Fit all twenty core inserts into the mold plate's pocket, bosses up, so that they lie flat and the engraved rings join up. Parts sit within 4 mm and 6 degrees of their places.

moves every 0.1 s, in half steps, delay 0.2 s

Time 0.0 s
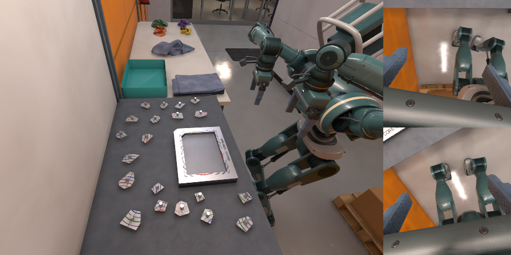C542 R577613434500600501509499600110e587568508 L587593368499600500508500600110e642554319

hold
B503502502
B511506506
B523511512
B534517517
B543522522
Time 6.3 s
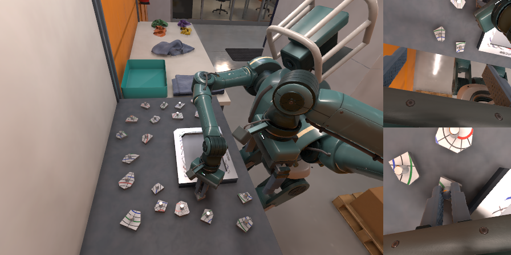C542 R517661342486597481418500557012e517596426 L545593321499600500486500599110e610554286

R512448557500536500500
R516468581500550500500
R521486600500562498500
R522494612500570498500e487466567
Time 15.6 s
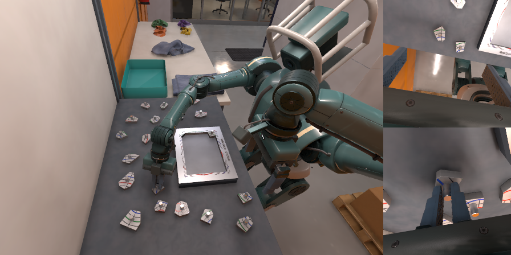C542 R477666349492594467598500479012e513605435 L545593321499600500486500599110e610554286

R513430515500494500500
R526432532500488500500
R545448549500480500500e483462567
R561468568500470500500e484472587
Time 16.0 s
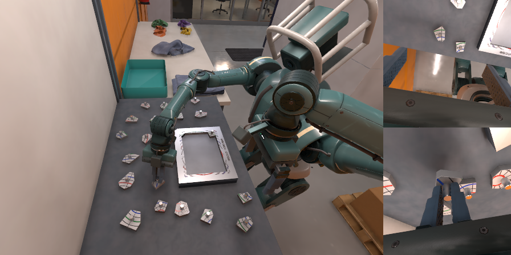C542 R478655351493594467598501480012e512598438 L545593321499600500486500599110e610554286

R574486583500464500500e489484603
R580496588500462498500
R584502592502460498500
R586502594500460500500
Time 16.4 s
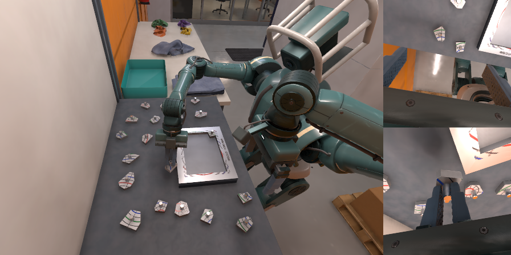C542 R491647365499594466600501501012e509592457 L545593321499600500486500599110e610554286

R584502592500460500500
R584502592502460498500
R584502592502460498500
R584502592500460498500
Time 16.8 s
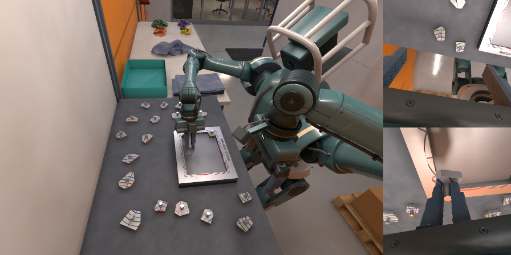C542 R509647385509594467595502530012e511592478 L545592321499600500486500599110e610554286

R580502588500462498500e531504572
R571502577502468500500e530502562
R554506558502474500500e525500548
R535514539500482498500e518508531
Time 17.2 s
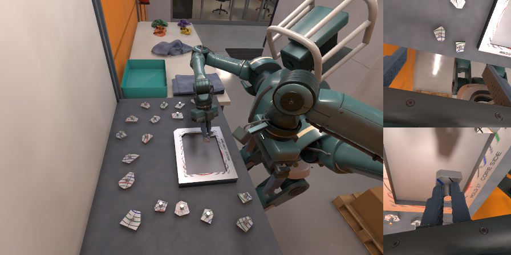C542 R527647405519594471583501556012e517594496 L545592321499600500486500599110e610554286

R519522521500490498500
R507532509
R502532502
R500526500
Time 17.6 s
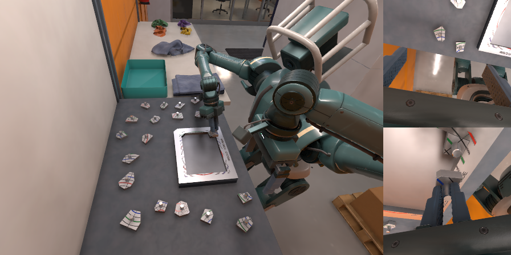C542 R536650414523594474574501567012e521595503 L545592321499600500486500599110e610554286

R498516500
R500506500
hold
hold
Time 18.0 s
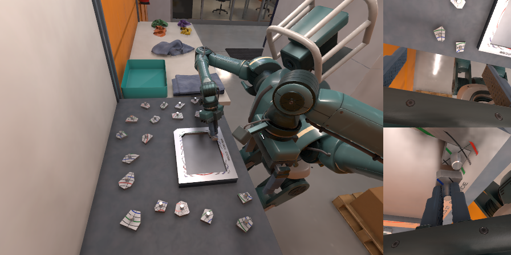C542 R536656414523594475574500568012e521599503 L545593321499600500486500599110e610554286

hold
R500504498
R500510498
R500512500
R500512500
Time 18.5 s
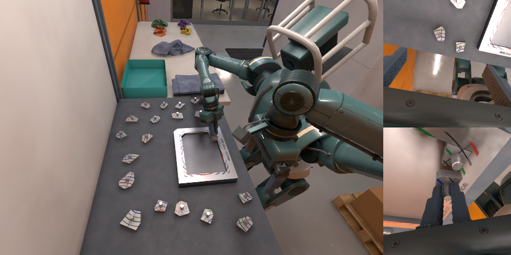C542 R536656414523594475574500568012e521599503 L545592321499600500486500599110e610554286

R502514502
R502516502
R502514502
R500512502
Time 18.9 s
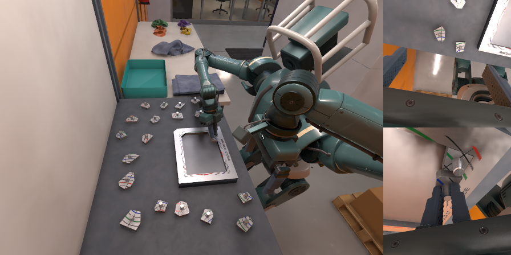C542 R536659414523594475574500568012e521601503 L545593321499600500486500599110e610554286

hold
hold
R500502500500500500513
hold
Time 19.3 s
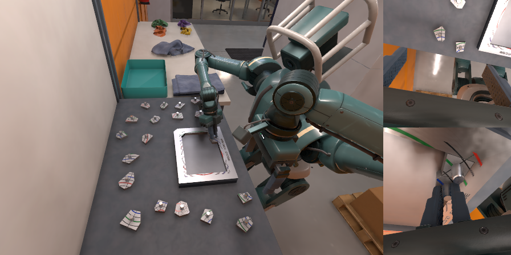C542 R537662414523594475574500568012e521602503 L545592321499600500486500599110e610554286

hold
hold
hold
hold
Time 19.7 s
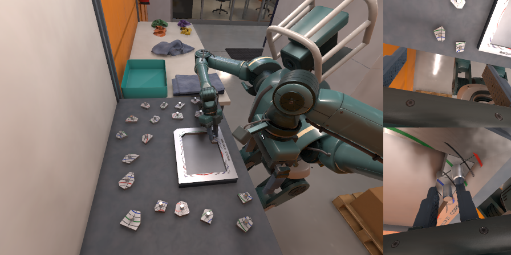C542 R537662414523594475574500568025e521602503 L545593321499600500486500599110e610554286

R502488500
R500472500
R496458500
R488452499502500502500
R468458500504500502500
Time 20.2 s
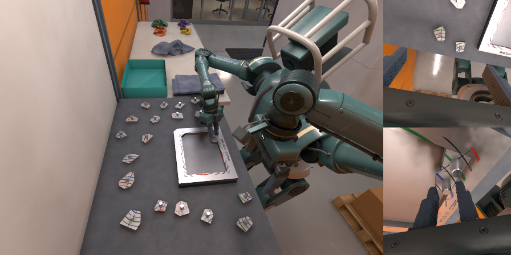C542 R537658414523594475574500568025e521601503 L545593321499600500486500599110e610554286

R448470500506500504500e496472494
R422484501508502507500
R402496501509502509500
R390500502509502509500
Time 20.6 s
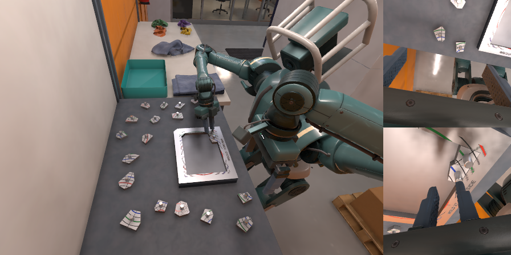C542 R528650415520595478574500567025e521595502 L545593321499600500486500599110e610554286

R386502502509502509500
R384502502511502511500
R382502502511502511500e479490454
R382502502511502511500e479490450
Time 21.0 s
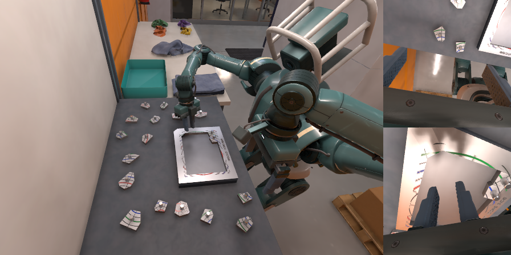C542 R503650415514598484575500566025e517594497 L545592321499600500486500599110e610554286

R381502504511502511500e480492444
R384504502511502511500
R386504502511502511500
R402514501509500511500
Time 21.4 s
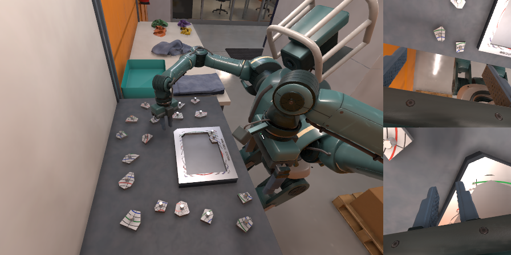C542 R477650416507599493576499565025e513592486 L545593321499600500486500599110e610554285

R422524501507500509500
R446534502506502506500
R468536502
R486532499502500504500
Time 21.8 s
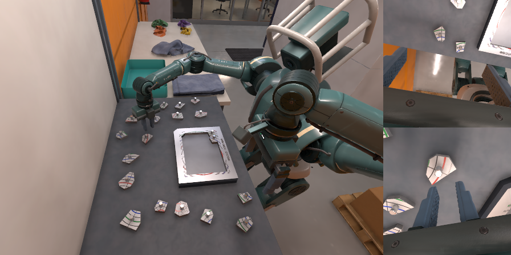C542 R458653416502600499576499565025e509594472 L545593321499600500486500599110e610554286

R496524500
hold
hold
hold
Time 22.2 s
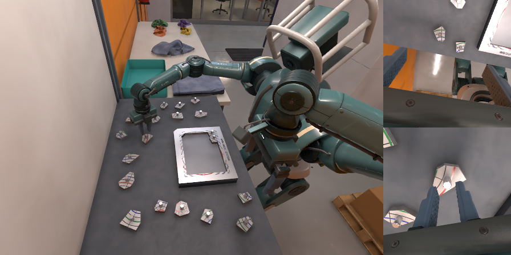C542 R455659416500600500576500565025e509597468 L545593321499600500486500599110e610554286

R500514500
R500526500
R500534500
R500532500
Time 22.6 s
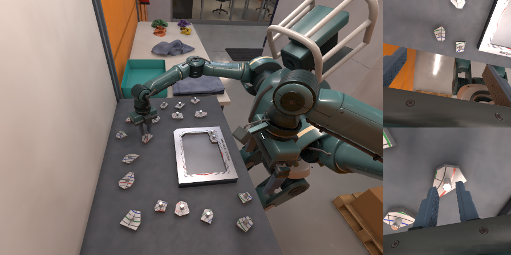C542 R455661416500600500576500565025e509598468 L545592321499600500486500599110e610554286

R500524500
R500514500
hold
R500502500
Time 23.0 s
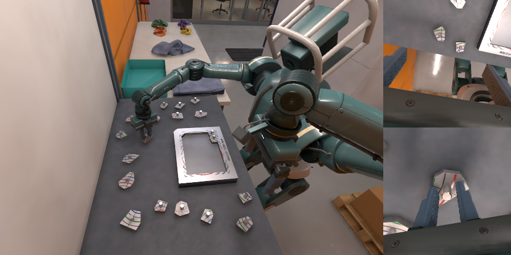C542 R455667416500600500576500565025e509601468 L545593321499600500486500599110e610554286

hold
hold
R500500500500500500474
hold
hold
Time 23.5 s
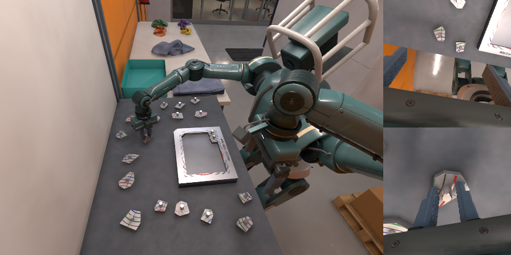C542 R455668416500600500576500565025e509602468 L545593321499600500486500599110e610554286

hold
R500498500
R500486500
R500468500
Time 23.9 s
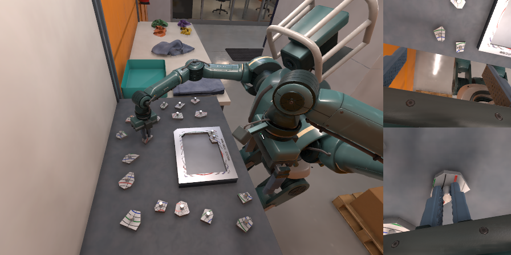C542 R455668416500600500576500565013e509602468 L545593321499600500486500599110e610554286

R502446498
R508432499500498500500
R526430496500494500500
R549436491500490500500
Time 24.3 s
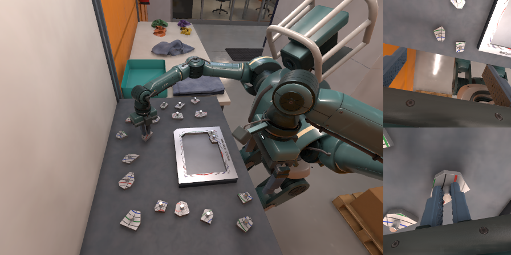C542 R455660416499600500576500565013e509598468 L545593321499600500486500599110e610554286

R575456487500484500500
R595476485500480498500e511476543
R610488482500476498500
R620494478500474498500
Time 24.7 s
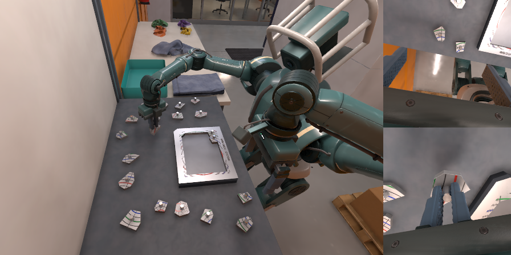C542 R468648414499600500570500572013e510591475 L545593321499600500486500599110e610554286

R620498478500474500500
R620500478500474498500
R618500480500476498500
R620500480500474498500e499490490
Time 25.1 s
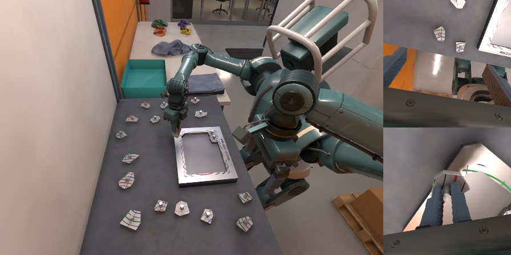C542 R494647409499600500554500584013e512588482 L545592321499600500486500599110e610554286

R622498478500474498500e497484482
R616498478500476498500
R604500481500478498500
R581500486500482500500
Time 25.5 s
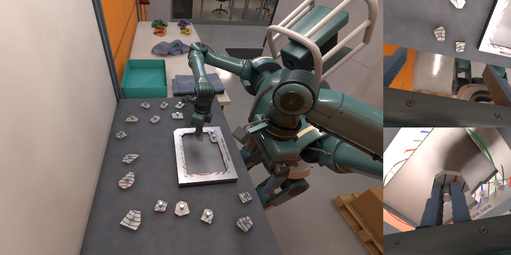C542 R520647405499600500537500593013e512586480 L545593321499600500486500599110e610554286

R559510490500488500500
R532518494498492498500
R514528497
R504534498
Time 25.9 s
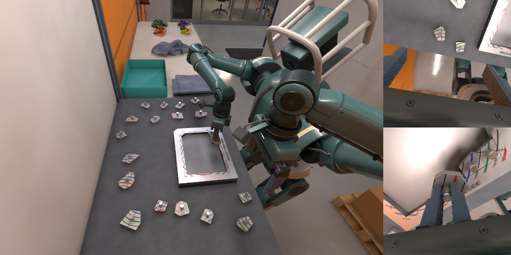C542 R536649402499600500526500597013e511585473 L545592321499600500486500599110e610554286

R500528498
R500520500
R500510500
hold
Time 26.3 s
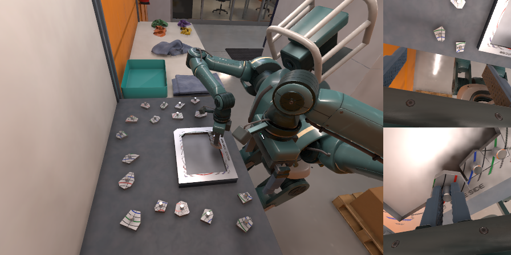C542 R537655402500600500525500597013e510589472 L545593321499600500486500599110e610554286

hold
hold
R500504500
R500510498
R500512498
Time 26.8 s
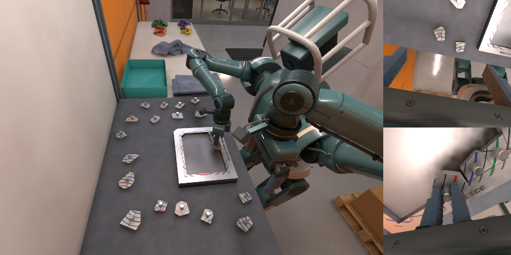C542 R537657402500600500525500597013e510590472 L545593321499600500486500599110e610554286

R500510500
R500512502
R502514502
R502514502
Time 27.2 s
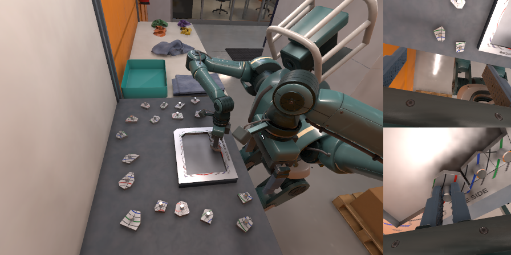C542 R537659402500600500525500597013e510592471 L545593321499600500486500599110e610554286

R502512502
hold
hold
hold
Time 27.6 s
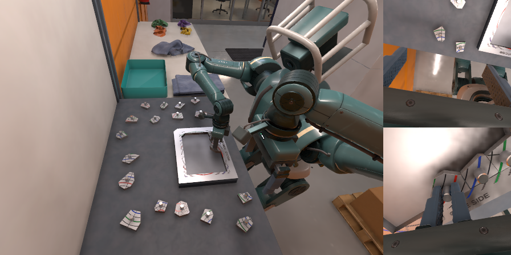C542 R537663402500600500525500597013e509594471 L545593321499600500486500599110e610554286

R502500500502500500513
hold
hold
hold
hold
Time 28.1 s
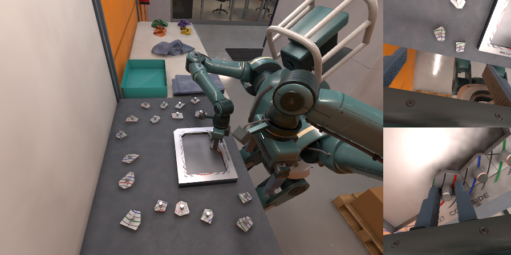C542 R537663402500600501525500597026e509594471 L545593321499600500486500599110e610554286

hold
R500486500
R498470500
R494456502
R485450507e507466515
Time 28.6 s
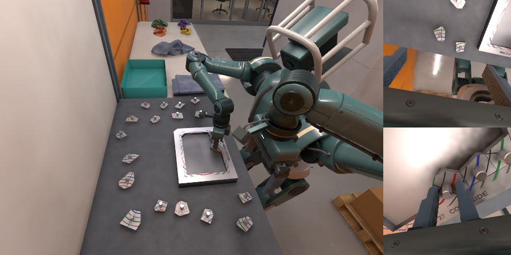C542 R537660402500600500525500597026e509593471 L545593321499600500486500599110e610554286

R465460516500500502500
R442474526500500504500
R417488536502500506500
R397494545502500506500
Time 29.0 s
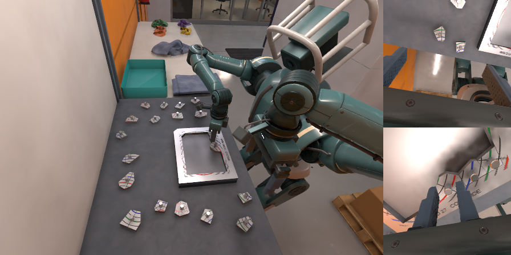C542 R532651405499600500525500597026e511587475 L545593321499600500486500599110e610554286

R390498549502498506500
R386500550503498508500
R384500550503500510500e514498533
R384500550501500508500
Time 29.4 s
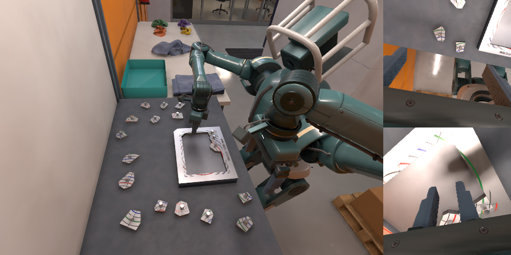C542 R509650415494600501524500597026e514588488 L545593321499600500486500599110e610554286

R384498550501498508500
R386500550503498508500
R386500550503500510500
R388500548501500510500
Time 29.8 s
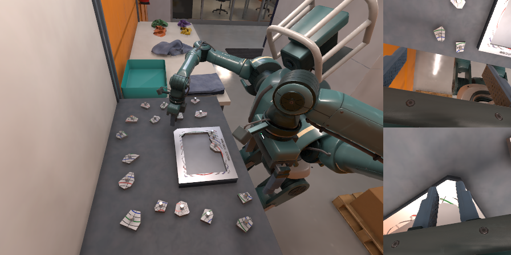C542 R484650426489599503523500597026e517589494 L545592321499600500486500599110e610554286

R386498550501498508500
R384498548501498508500
R384500548503500508500
R389502546503500508500
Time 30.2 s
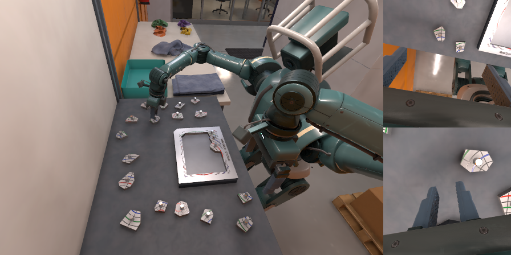C542 R459650437483599504522500597026e516591494 L545592321499600500486500599110e610554286

R401508539501498508500
R415518534501498508500
R442530522
R465536512500500506500
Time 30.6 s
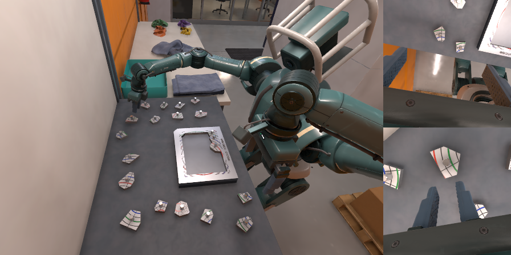C542 R436651448479598505522499598026e513594485 L545593321499600500486500599110e610554286

R484532503500500504500
R494524498
hold
R500504498
